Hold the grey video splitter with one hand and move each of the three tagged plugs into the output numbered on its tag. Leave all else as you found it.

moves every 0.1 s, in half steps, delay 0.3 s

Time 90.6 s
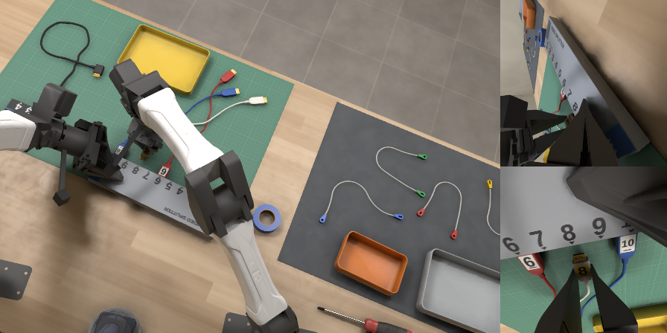C566 R478777375513597520411502546019 L466771354585553495447585503000

R495488497
hold
hold
R495496491500500500500
R496496485
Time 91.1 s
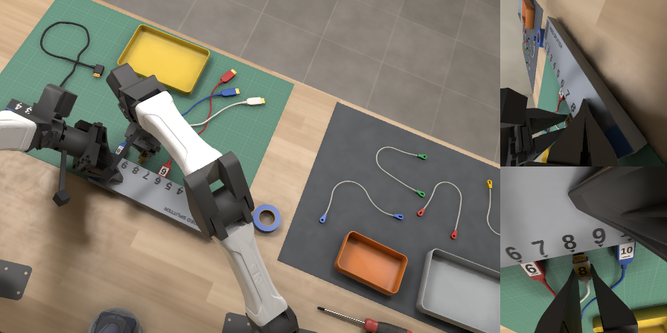C566 R477776374512597521411501546019 L466771354584553495447585503000

R495496483500498500500
R494494487
R496494493
R496494493
R498492492 L484536494
R499492490498500501500
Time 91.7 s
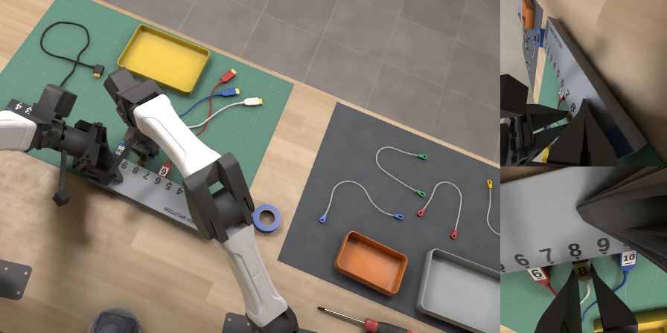C566 R477776372513597521411502545019 L466771354584553495447585503000

R499492482494500502500
R497494474490498501500
R498494471
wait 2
R481498426471492502500 L459578503502488537500
R464502381451488504500 L435618512506480559500
R453498337435486506500 L411650517510476578500
R446492297421484508500 L387676520512472594500
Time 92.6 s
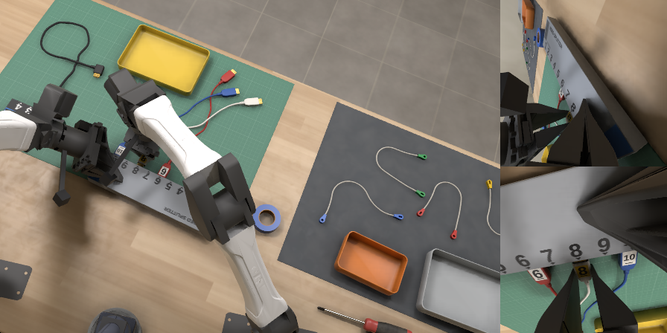C566 R476776371512597520411502545019 L465771354584554496446584503000

R438486254408482512500 L377686527516470599500
R432478218394480514500 L370690531517468603500
R433478215393480512500 L368690532520468605500
R436480227396480509500 L372682532519468603500
R448490274415482508500 L385670527516472593500
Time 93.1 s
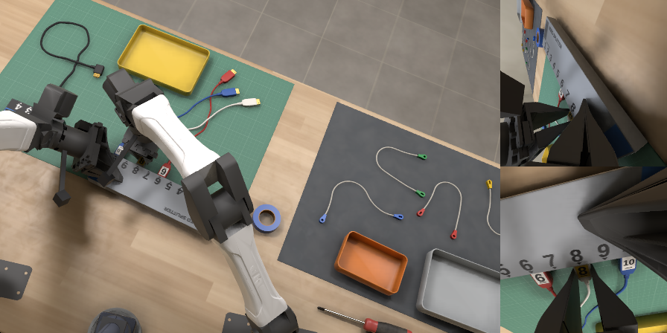C566 R475776367511598515411503545019 L465773354583556496444583503000

R459498327436484508500 L404650519510476580500
R471504384458488506500 L431616513507480560500
R485508440480492502500 L459582508503486539500
R503502495499498498500 L475554501499492525500
R518498543515504496500 L487534498498494515500
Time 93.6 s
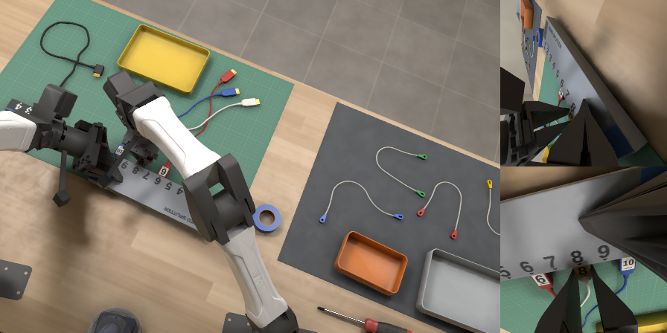C566 R475776368511598518411502545019 L465772354583555496445583504000

R524496547517506495500 L487530498498496513500
R521494544
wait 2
R509498516508500498517 L496514499497498505500
R501498496500498500500 L502492501499500498500
R500484492498498499500 L506470500499500498500
R501460496 L501448502501500498540
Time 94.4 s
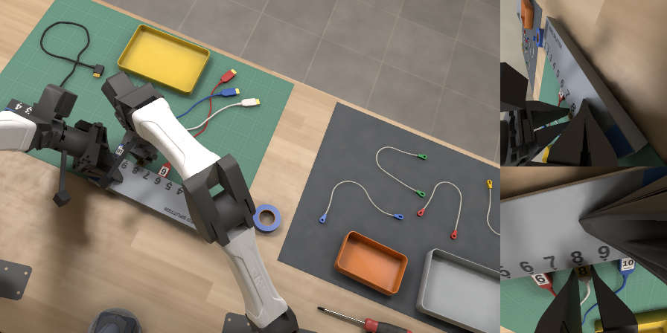C566 R476776370512597521411501546019 L466771354584554496447584504000

R506426492502500501500 L486426502504500499540
R510406478505500503539 L472416498504500499540
R517410458 L456424492504500499540
R525428449504500499500 L446440484502500499531
R526452447 L449456483
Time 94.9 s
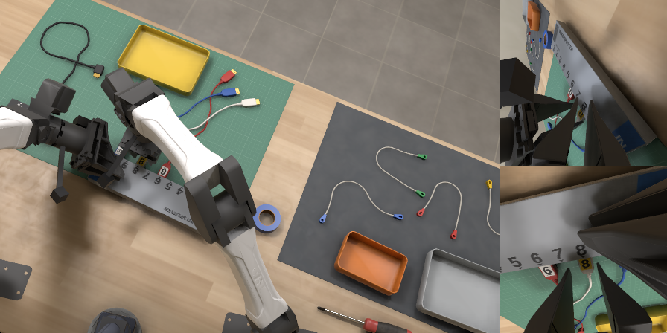C566 R477769368512597520411502545047 L465761354585553495448585504038

R521468457499500498500 L459466487
R513482473 L477476494
hold
L499492502
R503496495
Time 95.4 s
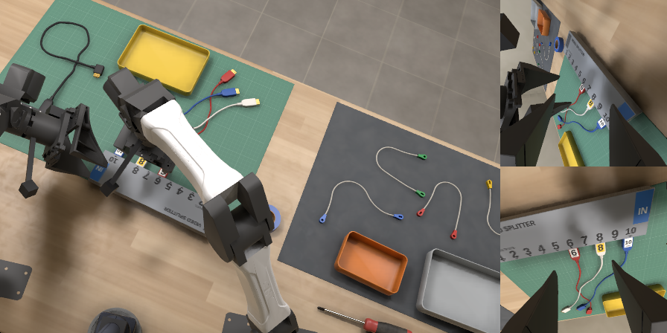C566 R481756358512597521411501545075 L454750351585553495447585504075

hold
hold
hold
hold
hold
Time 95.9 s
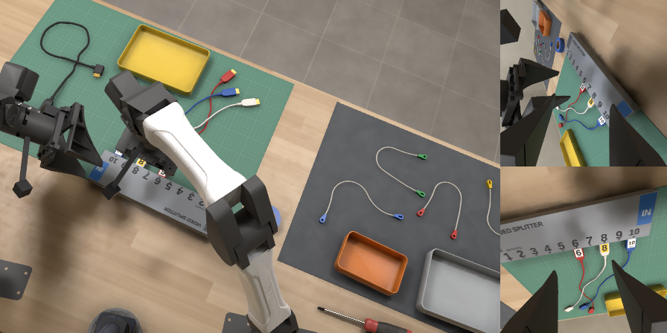C566 R482755357512597521411501545075 L453749351585553496447585504075

hold
hold
hold
hold
hold
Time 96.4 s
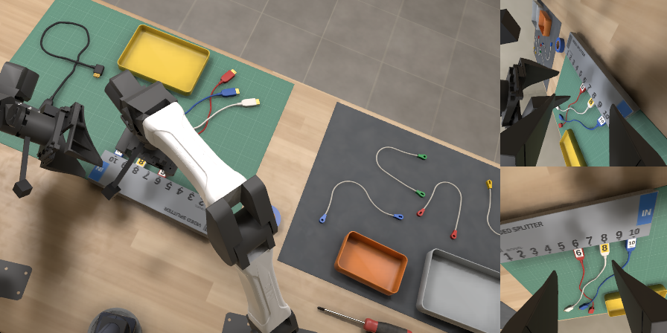C566 R482755357512597521411502545075 L453749351585553496447585504075

hold
hold
hold
hold
hold
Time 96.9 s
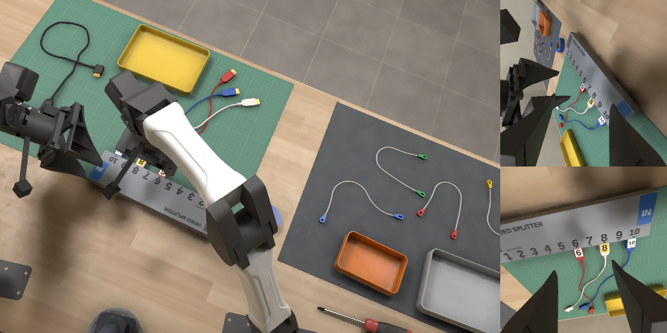C566 R482755357512597521411502545075 L453749351585553496447585504075

done
